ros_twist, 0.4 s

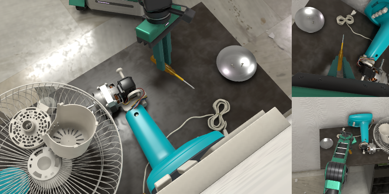R 984 346 53, 28 17 -94, 85 -49 17, 17. Camera 1404 372 901, -34 -6 -94, -17 98 0

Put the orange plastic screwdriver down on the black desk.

twist: {linear: {x: 0.036, y: 0.111, z: -0.042}, angular: {x: 0.22, y: 0.27, z: 0.07}}
gripper: {position: 0.008}
